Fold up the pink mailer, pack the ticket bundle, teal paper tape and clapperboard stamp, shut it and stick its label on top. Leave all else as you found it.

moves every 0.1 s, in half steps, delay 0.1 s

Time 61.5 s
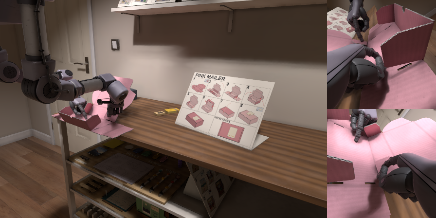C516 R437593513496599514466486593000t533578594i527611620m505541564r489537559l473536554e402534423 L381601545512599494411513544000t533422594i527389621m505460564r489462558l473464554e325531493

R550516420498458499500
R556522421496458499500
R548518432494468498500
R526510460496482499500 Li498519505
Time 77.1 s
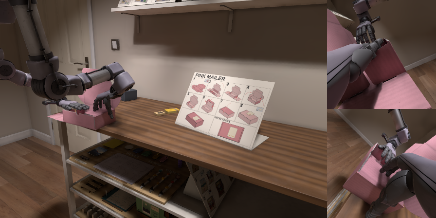C516 R426582511488597522414479547089t515496624i525600626m505601625r485597621l461599605e405533430 L378601535540583461423554535030t556396575i530356597m505347603r480356597l456377584e312529506

R498514512516502484500i499495500m500494501r501494500l501497502 Lt501500500
R499516510516502484500i499493501m500494501r501494500l501496502 Ll500500501
R499516510516500484500t500495499m500495500r501494500
R501516509516500484500i499493501m500495500r501495500 Lt502501500l501502502
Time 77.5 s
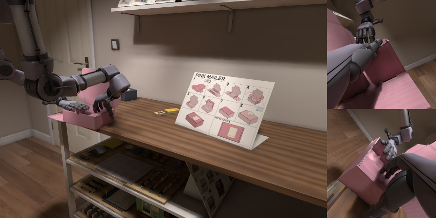C516 R426585515498594534413482545082t515497625i525595625m505593626r485589621l462595607e401533429 L378601535540583461423554535029t556396574i530356597m505347603r480356597l455376583e312529506

R504514508516502484500i500498500m500495499r500495500l501496501 Lt501501500l501503504
R504514508516500484500i500499500m500495500r500495500l501496502
R504516506516500484500m500495500r500495500l500498501
R504516506518500485500i500499500m500495500r500495500l501497501 L496510494t500500501l500501501
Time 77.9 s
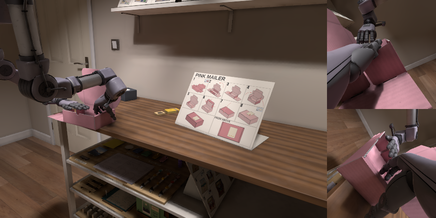C516 R427588517507589545411486543084t515492624i525595625m505587625r486583621l463590608e397533427 L378601535540583462423554535029t555396574i530356597m505347603r480356597l456378585e312529506

R504516506518500485500t500502500i500498500m500500501r500502500l501494501 Lt501500501
R507514504518500485500t500508502i500494501m500499500
R509514505517498487500 Lt501501500
R509514503515498486500t500507501i499494501m500498499r500500501l500498500 Lt502501500
